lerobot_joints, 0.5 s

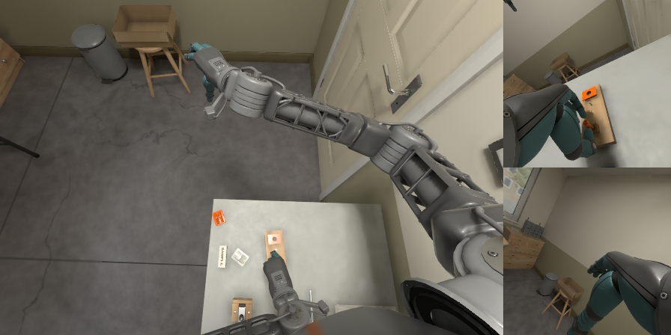R joints 40 36 -47 107 4 -55 61, 661 -129 363, 53 17 -83, 84 -1 54, 96, tips 15 -12 123, 21 106 124, 4 106 125, -13 107 122. L joints 15 14 -104 106 -27 -90 93, 137 -81 37, 1 -1 -100, -98 20 -1, 11, tips 17 -28 106, 18 -66 108, 6 -43 74, -10 -40 66. Torso joints 486. Base. Camera 208 -28 844, 31 -18 -93, -50 -87 0
{"right_j1.pos": 40.2, "right_j2.pos": 36.5, "right_j3.pos": -47.0, "right_j4.pos": 107.2, "right_j5.pos": 4.3, "right_j6.pos": -55.4, "right_j7.pos": 60.7, "right_grip.pos": 100, "right_thumb_x.pos": 15.0, "right_thumb_y.pos": -12.0, "right_thumb_z.pos": 123.1, "right_index_x.pos": 21.1, "right_index_y.pos": 105.6, "right_index_z.pos": 124.2, "right_middle_x.pos": 4.0, "right_middle_y.pos": 106.3, "right_middle_z.pos": 125.3, "right_ring_x.pos": -12.5, "right_ring_y.pos": 106.7, "right_ring_z.pos": 121.6, "left_j1.pos": 14.8, "left_j2.pos": 14.1, "left_j3.pos": -104.5, "left_j4.pos": 106.4, "left_j5.pos": -26.8, "left_j6.pos": -90.4, "left_j7.pos": 92.8, "left_grip.pos": 12, "left_thumb_x.pos": 17.1, "left_thumb_y.pos": -28.0, "left_thumb_z.pos": 106.3, "left_index_x.pos": 17.7, "left_index_y.pos": -65.7, "left_index_z.pos": 107.7, "left_middle_x.pos": 6.3, "left_middle_y.pos": -43.3, "left_middle_z.pos": 74.4, "left_ring_x.pos": -9.9, "left_ring_y.pos": -40.3, "left_ring_z.pos": 66.0, "t1.pos": 486.0, "forward.pos": 0.0, "left.pos": 0.0, "turn_left.pos": 0.0}

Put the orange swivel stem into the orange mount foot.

{"right_j1.pos": 40.2, "right_j2.pos": 36.5, "right_j3.pos": -47.0, "right_j4.pos": 107.2, "right_j5.pos": 4.3, "right_j6.pos": -55.4, "right_j7.pos": 60.7, "right_grip.pos": 100, "right_thumb_x.pos": 14.9, "right_thumb_y.pos": -12.0, "right_thumb_z.pos": 123.1, "right_index_x.pos": 21.1, "right_index_y.pos": 105.6, "right_index_z.pos": 124.3, "right_middle_x.pos": 3.9, "right_middle_y.pos": 106.3, "right_middle_z.pos": 125.3, "right_ring_x.pos": -12.6, "right_ring_y.pos": 106.7, "right_ring_z.pos": 121.6, "left_j1.pos": 14.9, "left_j2.pos": 14.2, "left_j3.pos": -104.5, "left_j4.pos": 106.4, "left_j5.pos": -26.8, "left_j6.pos": -90.4, "left_j7.pos": 92.8, "left_grip.pos": 2, "left_thumb_x.pos": 17.1, "left_thumb_y.pos": -33.1, "left_thumb_z.pos": 106.3, "left_index_x.pos": 18.9, "left_index_y.pos": -56.7, "left_index_z.pos": 107.9, "left_middle_x.pos": 6.3, "left_middle_y.pos": -43.4, "left_middle_z.pos": 74.6, "left_ring_x.pos": -9.9, "left_ring_y.pos": -40.3, "left_ring_z.pos": 66.5, "t1.pos": 486.0, "forward.pos": 0.0, "left.pos": 0.0, "turn_left.pos": 0.0}
